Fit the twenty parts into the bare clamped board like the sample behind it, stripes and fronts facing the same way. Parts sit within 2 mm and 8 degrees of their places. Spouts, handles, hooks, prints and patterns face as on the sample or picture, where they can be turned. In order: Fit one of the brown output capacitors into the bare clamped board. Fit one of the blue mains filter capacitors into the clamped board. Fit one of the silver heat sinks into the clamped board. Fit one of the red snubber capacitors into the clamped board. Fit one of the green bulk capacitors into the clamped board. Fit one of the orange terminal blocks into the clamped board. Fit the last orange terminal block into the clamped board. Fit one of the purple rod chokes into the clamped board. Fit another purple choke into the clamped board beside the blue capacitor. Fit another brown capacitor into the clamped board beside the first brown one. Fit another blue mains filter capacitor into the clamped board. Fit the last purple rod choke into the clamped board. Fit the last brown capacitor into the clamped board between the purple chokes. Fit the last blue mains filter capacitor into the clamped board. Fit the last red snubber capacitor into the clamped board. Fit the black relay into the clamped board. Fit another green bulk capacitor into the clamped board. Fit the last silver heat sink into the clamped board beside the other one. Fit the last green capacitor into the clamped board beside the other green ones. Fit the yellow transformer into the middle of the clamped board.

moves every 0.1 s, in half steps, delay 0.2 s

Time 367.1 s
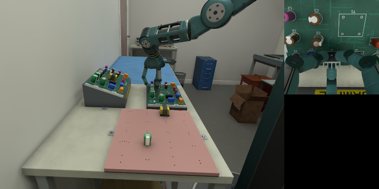C524 R515571443501600500447501415021t500483653i515508652m481511653e559491398

R500502500t500499500i501500500m499500500
R500500500t500498500i501501500m499501500
Rt500498500i502501500m498501500
R500500500t500497500i502501500m498501500
R500496500t500493500i506503500m495503500
R500486500m496502500
R501476494500502500500m499501500
R499468476502512502500m502499499
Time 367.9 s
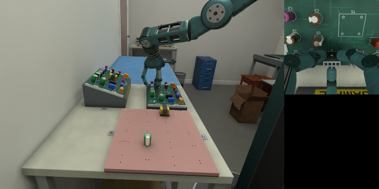C524 R514570443501600500447501415031t500477653i519511652m477513653e559492398

R496466458503520504500
R495474452506524511500m502499500
R497484450509524519500
R498490442509528525500
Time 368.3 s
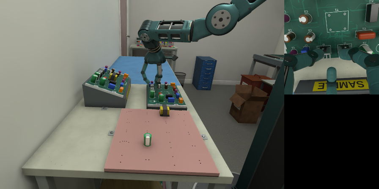C524 R514563436497600503437500423032t500476653i521512652m478512652e563498392

R496494430508532529500
R495498418505538536500
R494502410500542542500
R492502400493544549500
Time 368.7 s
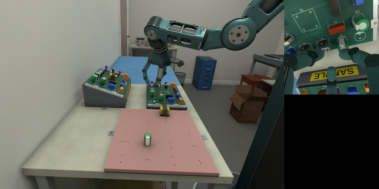C524 R512561423479597512423491437032t500476653i521512652m479512653e571506384

R493502394483546553500
R493502390470546548500
R490502386459544542500
R486500385450542531500
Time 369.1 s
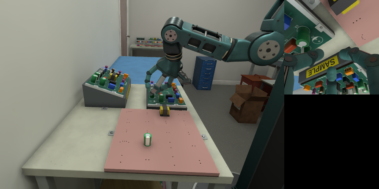C524 R510562401450585517416457468032t500476653i521512652m479512653e586515373

R484500383444542518500
R484500383444542504500
R484500387444540492500
R484502401453534484500
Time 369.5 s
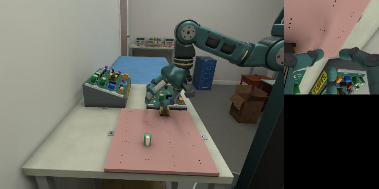C524 R508561375438579506423438516032t500476653i521512652m479512653e594517369

R485504419464530477500
R485506437476524471500
R487508451485520466500
R491512461491518463500
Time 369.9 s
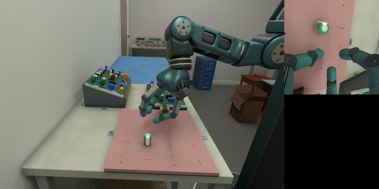C524 R505562354450587496425460552032t500476653i521512652m479512653e587515367

R491514467495516462500
R493512477499510466500
R494508485502506471500
R497506492504504473500
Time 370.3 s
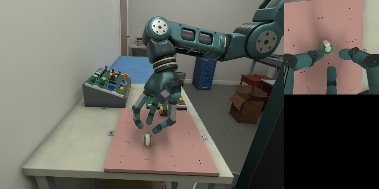C524 R504565346476597496424484564032t500476653i521512652m479512653e573509364

R497508494505502475500
R497514492503504479500
R497518492502504486500
R499520496
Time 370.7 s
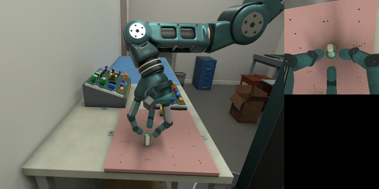C524 R504568344495600499424497565032t500476653i521512652m479512653e560499362

R502520500
R502512500
hold
R500500500
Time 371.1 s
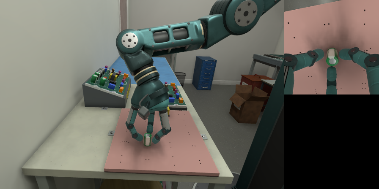C524 R504572343500600500425500566032t500476653i521512652m479512653e553494361

hold
Rt500503500i498499500m503498500
Rt500505500i496498500m505497500
Rt500505500
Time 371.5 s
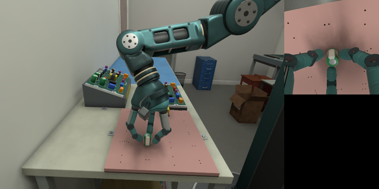C524 R504572343500600500425500566032t500476653i521512652m479512653e554494361

Rt500505500i496498500m505497500
Rt500505500i496498500m505497500
Rt500505500i496498500m505497500
Rt500501499i498499499m503499498
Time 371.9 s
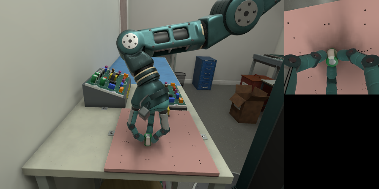C524 R504572343500600500425500566021t500482653i517510652m484509653e554494361

Rt500510494i487492492m514492491
Rt500520488i475486483m525485481
Rt500526484i469482476m532482475
R500498500t500525485i470482477m531482476
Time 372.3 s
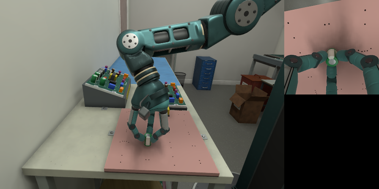C524 R504572343500600500425500566017t500484652i516509652m486508652e554494361

R500488500
R500480500t500524486m530483478
R501480504499498506500
R501482510498494514500
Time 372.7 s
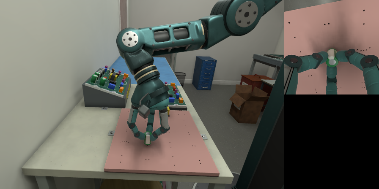C524 R504570343500600500425500566015t500485651i515509651m487507651e554494361

R503488510497494521500
R505494507495496525500
R505496509496494529500
R504494516498490531500
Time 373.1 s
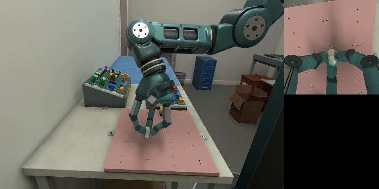C524 R504567345488599498423492564015t500485651i515509651m487507652e562501362

R506490525500484532500
R508490531504480532500
R509492537509478533500
R508494541513476535500
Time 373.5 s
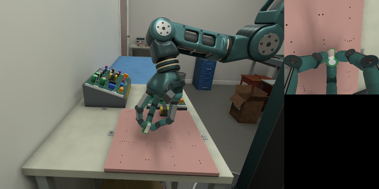C524 R505565349465593494422474556015t500485651i515509651m487507652e575510365

R507496552522472531500
R509496565532466526500
R511498579543458516500
R511500591551454507500
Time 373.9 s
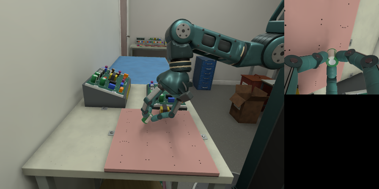C524 R506563360444583496421449535015t500485651i515509651m487507652e588515367

R509500596554452497500
R509500596553452487500
R509500592547452475500
R508500586540454466500
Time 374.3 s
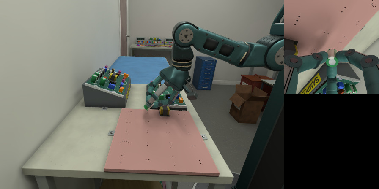C524 R508563380441581506419443485015t500485651i515509651m487507652e593517369

R504500572527460460500
R502500556514468458500
R500500546506472459500
R500500540501474462500
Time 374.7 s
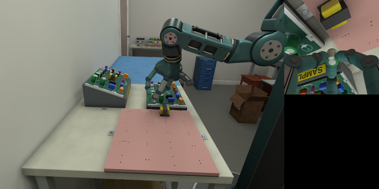C524 R510564397461592510420472447015t500485651i515509651m487507652e585514371

R500500532495480464500
R500502528493482467500
R500506528492482473500
R502510528493482479500
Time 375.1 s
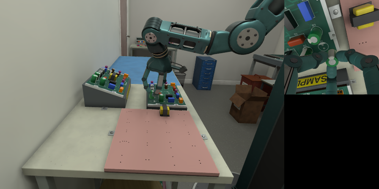C524 R511564406487599504426493433015t500485651i515509651m487507652e572507376

R502516518496488488500
R501516506
R500510500
hold
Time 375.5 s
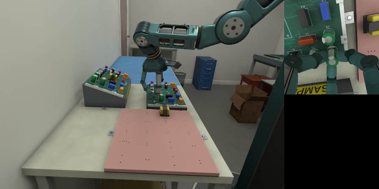C524 R512567410501600499434500425015t500485651i515509651m487507652e563501381

hold
hold
hold
R498500498502500500500
R496502499502500498500i470481477
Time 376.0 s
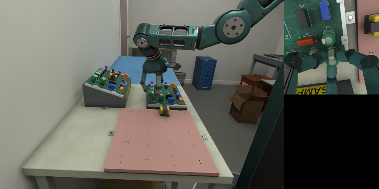C524 R512568410500600499433500425015t500485651i515509651m487507652e563501381

R498508498i470481477
R498510500i470481477
R500510500i471481477
R500512500i471481477m529483478
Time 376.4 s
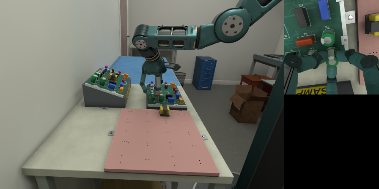C524 R511569410501600500433501425015t500485651i515509651m487507652e562500381

R500516500i471481477
R500518500i471481478
R500522500i471482478
R502524498i471481478
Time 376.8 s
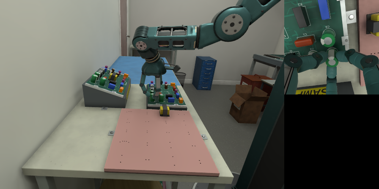C524 R511570410501600500433501425015t500484651i515509651m487507651e561499381

R502524498m530483477
hold
hold
R502518498t500519490i477487485m523486484
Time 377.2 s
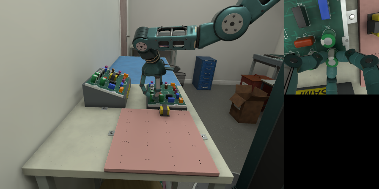C524 R511570410501600500433501425015t500485651i515509651m487507651e561499381

R502514500t500507497i491495496m509495496
R502512500t500499500i500500501m500500501
R502508498t500499500i501500500m499500500
R502504498t500498500i501500500m499501500
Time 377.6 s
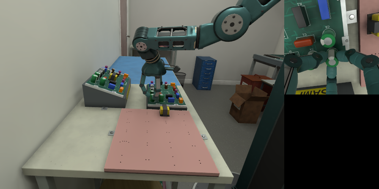C524 R511570410501600500433501425016t500484651i516509651m487508651e561499381

R502498500t500498500i501501499m498501499
Rt500494500i504503500m494504500
R502496500t500488500i511507500m487507500
R500488500t500488501i511507501m488507501
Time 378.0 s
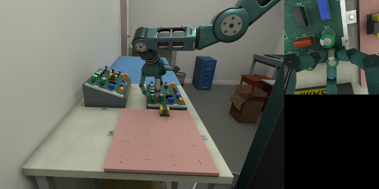C524 R511571410501600500433501425023t500480652i518510651m484509652e562500381

R500480498i507504501
R506476485500490500500t500496500
R512474472500476500500t500498500
R519480459500464500500
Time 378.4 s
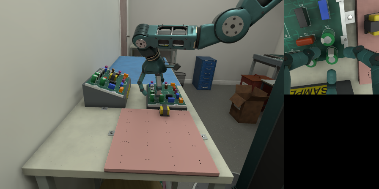C524 R511567410501600500434501425047t500469653i528516652m473516652e562500381

R523488448500456500500
R528498440498450500500
R528506438498446502500
R526516442500450502500
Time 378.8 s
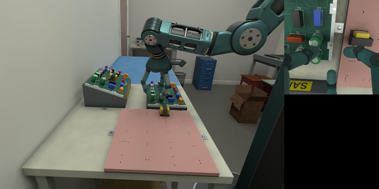C524 R517564398501600500464500407048t500467652i528516652m472516653e575510373

R522526453500458500500
R514532468500472500500
R508534483498486500500
R503530494498494500500
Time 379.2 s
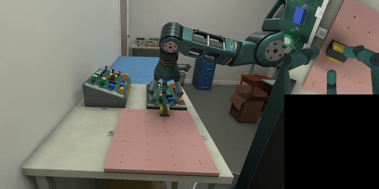C524 R521568388500600500493500400048t500467652i528516652m472516653e585514368

R500520498
R500510500
hold
hold
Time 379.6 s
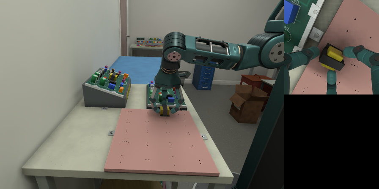C524 R522573387500600500497500400048t500467652i528516652m472516653e587515368

Rt500503500i498499500m503498500
R500500500t500505500i496498500m505497500
Ri496498500
Rt500505500i496498500m505497500
Rt500505500i496497500m502499500
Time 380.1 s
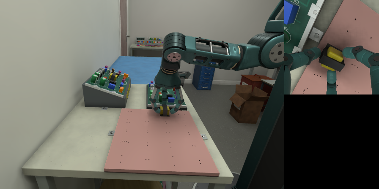C524 R522573387500600500497500400042t500471652i526515652m475515653e587515368

Rt500502499i497498499m503498499
Rt500504498i493496497m508496497
Rt500507497i489494495m512493495
R500498500i489494495m512493495
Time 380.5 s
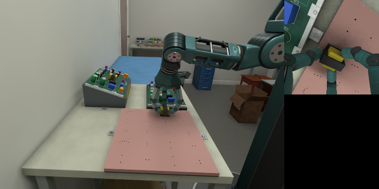C524 R522573387500600500497500400038t500473653i524514653m476514653e587515368

R500488500
R500476502
R502462514
R504450532
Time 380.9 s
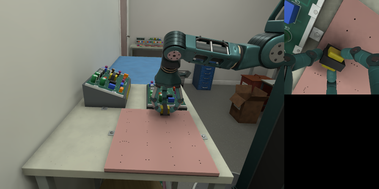C524 R522572387500600500497500400036t500474652i523513652m477513653e587515368

R508452559
R512460587
R514476605
R516492613
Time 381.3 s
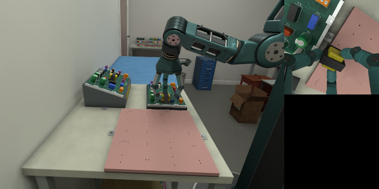C524 R523561399500600499497499400036t500474652i523513652m477513653e587515372

R517502609
R515506597
R511514581
R509522567
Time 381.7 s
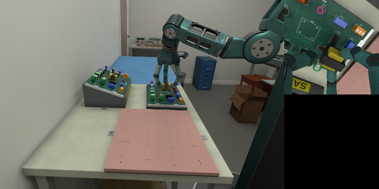C524 R527561423500600499497499400036t500474652i523513652m477513653e586514380

R506528546
R504530528
R502528512
R500520502
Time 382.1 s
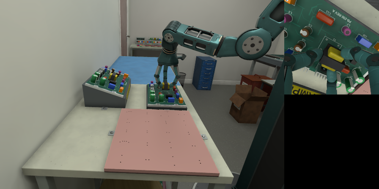C524 R528566434500600499497499400036t500474652i523513652m477513653e585513384

R500510500
hold
hold
hold
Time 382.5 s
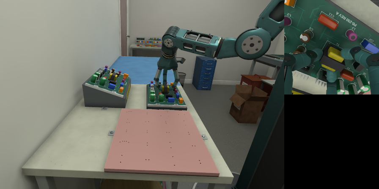C524 R528569435500600500497500400036t500474652i523513652m477513653e585513384

hold
R500500498500498502500i489495496m512494495
R500504498i489495496m512494495
R500508500498500502500i489495496m512494495
R500508500i489495496m512494495
R500510500i489495496m512494495
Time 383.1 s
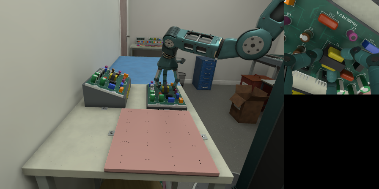C524 R528570434499600500498500400036t500474652i523513652m477513652e586513384

R500508500i489495496m512494495
Ri489496496m512494495
Ri489496496m512494495
Ri489496496m512494495
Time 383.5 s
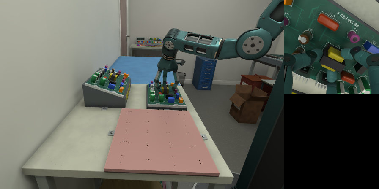C524 R528571435498600499498499400036t500474652i523513652m477513652e586513384

Ri489496496m512494495
Rt500503499i494498498m506497498
Rt500501500i499500500m501500500
R500500498t500499500i501500500m499500500
Rt500498500i501501500m499501500
Rt500497500i502501500m498501500
Ri502501500
R500492500
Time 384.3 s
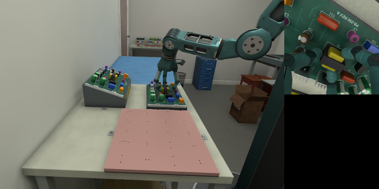C524 R528571434498600499498499400040t500473652i525514652m475514653e586513384

R500480500t500499500m498501500
R499464496t500499500
R496446486500496500500t500498500
R489436465500490500500
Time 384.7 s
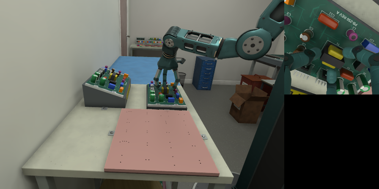C524 R528567434498600499498499400044t500470652i527515652m473515653e586513384

R481436438502482498500
R474450411502476498500
R469474393500470498500
R466490384498468500500
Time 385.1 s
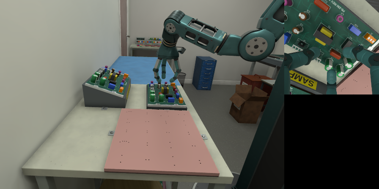C524 R525555424499600500508500400046t500469652i527515652m473516653e585513381

R466498382498468500500
R466500384500468500500
R464500384500466500500
R464500386498468498500
